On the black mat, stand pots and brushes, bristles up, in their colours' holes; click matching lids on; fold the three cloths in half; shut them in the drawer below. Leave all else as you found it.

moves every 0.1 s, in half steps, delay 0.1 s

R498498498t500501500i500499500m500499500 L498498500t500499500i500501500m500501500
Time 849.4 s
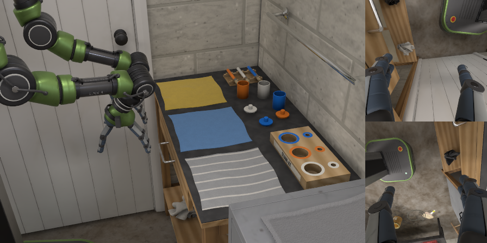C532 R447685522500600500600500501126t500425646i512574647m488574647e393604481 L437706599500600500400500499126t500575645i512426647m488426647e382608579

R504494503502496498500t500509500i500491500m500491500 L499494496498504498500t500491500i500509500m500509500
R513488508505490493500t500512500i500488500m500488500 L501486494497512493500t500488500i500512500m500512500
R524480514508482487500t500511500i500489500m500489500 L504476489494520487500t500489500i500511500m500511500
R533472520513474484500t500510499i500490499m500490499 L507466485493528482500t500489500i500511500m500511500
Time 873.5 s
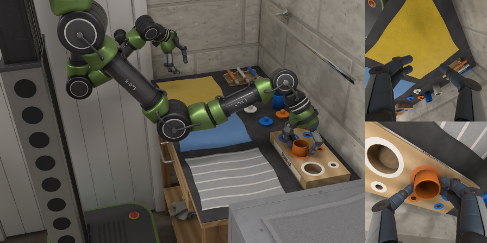C532 R586692527509599514426497567057t500463645i512539647m488535646e486663524 L490678655533594508555474579054t500536646i512465646m488465646e391679625

Rt500497500
hold
hold
R497476501t500494500i500505500m500506500
R495452502
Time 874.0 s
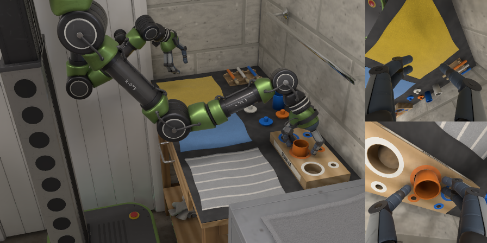C532 R586692527509599514426497567062t500460645i512539647m488539646e486663524 L490678655533594508555474579054t500536646i512465646m488465646e391679625

R491428516
R485420535
R478438567
R476466594
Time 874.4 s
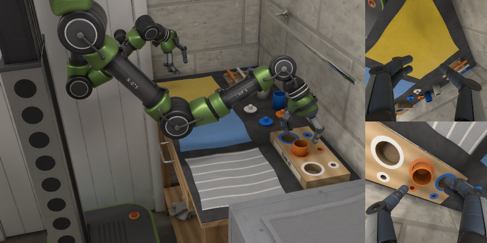C532 R584680532509599514426497567072t500455645i512544647m488544646e488661527 L490678655533594508555474579054t500536646i512465646m488465646e391679625

R473488610
R473496616501500498500
R472498618
R472498618499500497500
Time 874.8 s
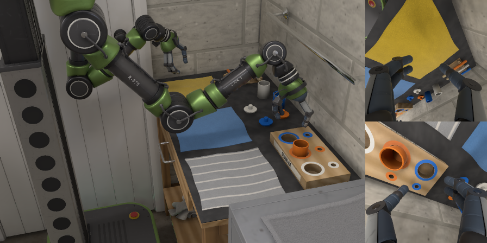C532 R580679551510599514426498567072t500455645i512544647m488544646e487661535 L490678655533594508555474579054t500536646i512465646m488465646e391679625

R474498619
R474498619501498498500
R474498619
R472498618501500498500
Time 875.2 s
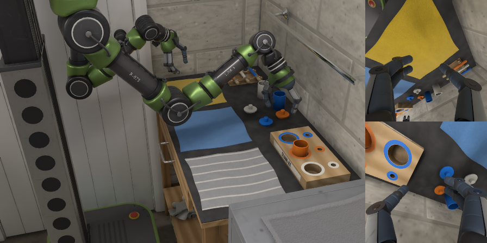C532 R576678572511598514426499567072t500455645i512544647m488544646e485660544 L490678655533594508555474579054t500536646i512465646m488465646e391679625

R470498618501500498500
R472498618
R472498618501500498500
R474498617
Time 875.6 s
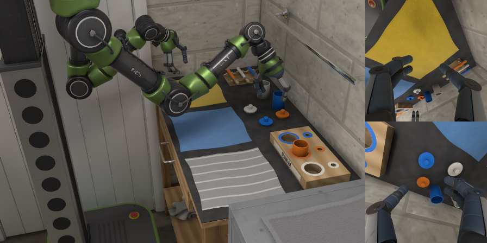C532 R571678592512598514426500567072t500455645i512544647m488544646e484657554 L490678655533594508555474579054t500536646i512465646m488465646e391679625

R481498618501500498500
R489502619
R498504618
R507508618
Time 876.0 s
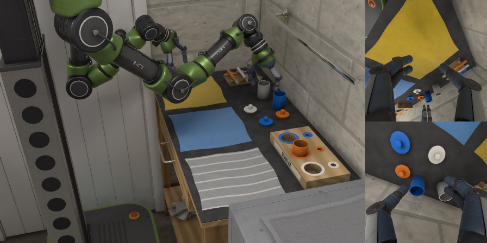C532 R569679613512598514426500567072t500455645i512544647m488544646e486650565 L490678655533594508555474579054t500536646i512465646m488465646e391679625

R512514616
R513524608
R511542581
R509560550
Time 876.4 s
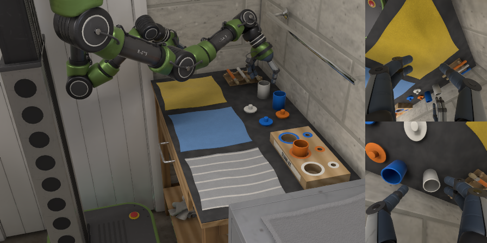C532 R571682630512598513426500567072t500455645i512544647m488544646e489639574 L490678655533594508555474579054t500536646i512465646m488465646e391679625

R507564525
R506556511
R503534503
hold
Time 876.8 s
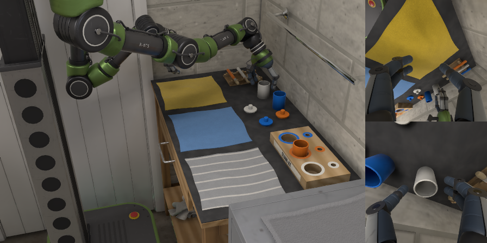C532 R573693635512598514426500567072t500455645i512544647m488544646e491630579 L490678655533594508555474579054t500536646i512465646m488465646e391679625

hold
hold
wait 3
R500498496
R500498494
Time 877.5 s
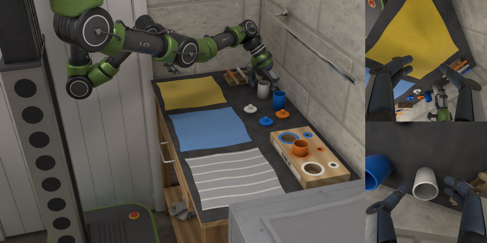C532 R573694636513598514426500567072t500455645i512544647m488544646e492629579 L490678655533594508555474579054t500536646i512465646m488465646e391679625

hold
hold
hold
Rt500504500i500496500m500495500
Rt500505500i500495500
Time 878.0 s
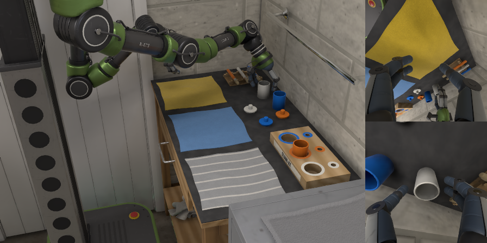C532 R573694635513598514426500567071t500455645i512544647m488544646e492630579 L490678655533594508555474579054t500536646i512465646m488465646e391679625

Rt500505500i500495500m500495500
Rt500505500i500495500m500495500
Rt500505500i500495500m500495500
Rt500505500i500495500m500495500
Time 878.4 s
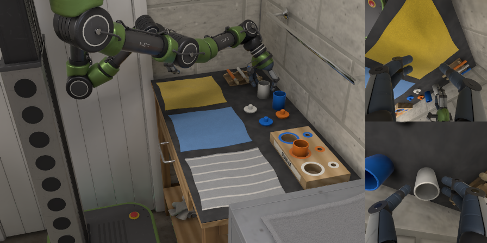C532 R573694635513598514426500567059t500461645i512538647m488538646e492630579 L490678655533594508555474579054t500536646i512465646m488465646e391679625

Rt500505500i500495500m500495500
Rt500505500i500495500m500495500
Rt500505500i500495500m500495500
Rt500505500i500495500m500495500
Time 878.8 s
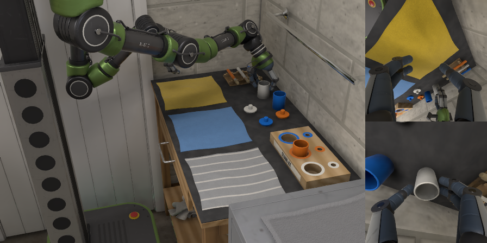C532 R573694635513598514426500567049t500466645i512533647m488533646e492630579 L490678655533594508555474579054t500536646i512465646m488465646e391679625

Rt500505500i500495500m500496500
Rt500505500i500495500m500496500
Rt500501500i500499500m500500501
Rt500505499i500496499m500496500
Rt500510497i500492498m500492498
Rt500514496i500489497m500489497
hold
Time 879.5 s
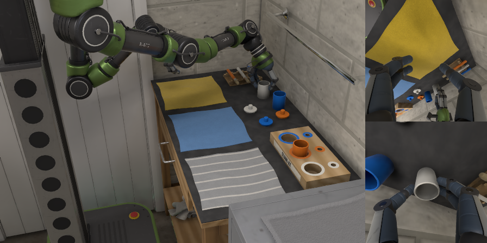C532 R573694635513598514426500567041t500471645i512529647m488529647e492630579 L490678655533594508555474579054t500536646i512465646m488465646e391679625

Ri500489498m500489498
hold
hold
R490478493
R482456486
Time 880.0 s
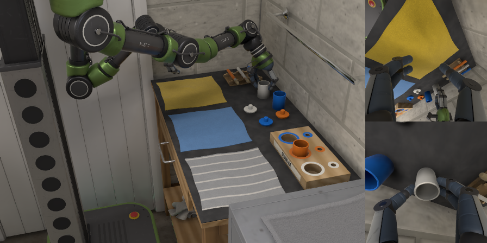C532 R573693635513598514426500567040t500471645i512528647m488529647e491630579 L490678655533594508555474579054t500536646i512465646m488465646e391679625

R472432469
R467422449
R470434422
R479452400
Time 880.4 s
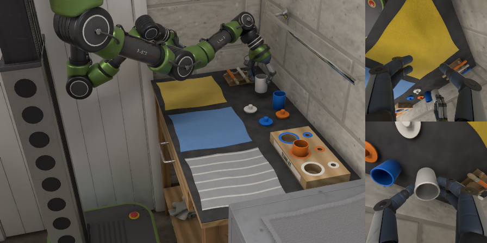C532 R569681628513598514426500567040t500471645i512528647m488529647e487642573 L490678655533594508555474579054t500536646i512465646m488465646e391679625

R485470385
R490476379
R493478378
R497480377
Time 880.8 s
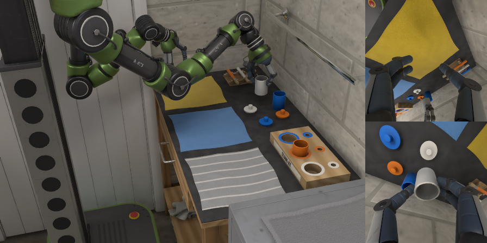C532 R567677608513598515426500567040t500471645i512528647m488529647e484653562 L490678655533594508556474579054t500536646i512465646m488465646e391679625

R507484379
R516488381
R525490380
R526490381
